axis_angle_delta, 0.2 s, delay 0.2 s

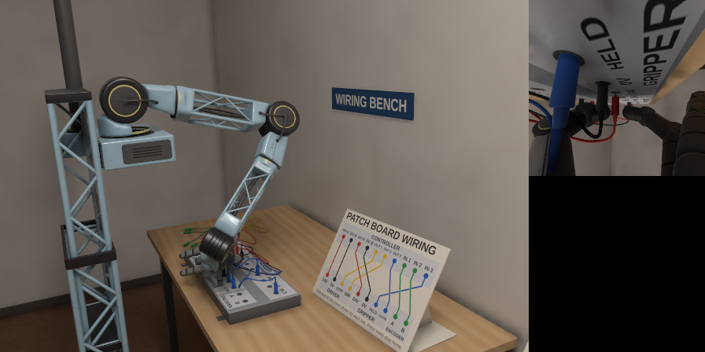R 320 16 68, 24 78 -57, -95 32 4, 18, tips 0 -22 158, 30 121 160, 0 19 160, -30 123 158. Base. Camera -149 -1488 765, 39 89 -24, 91 -41 -5

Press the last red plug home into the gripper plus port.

position: 0.1 0.3 -0.2; rotation: -0.28 -0.96 0.06 2.1; gripper: 0.7; thumb: 0.0 0.7 0.0; index: 0.0 0.3 -0.4; middle: 0.0 -0.5 0.0; ring: 0.0 0.2 -0.1
base: 0.0 0.0 0.0
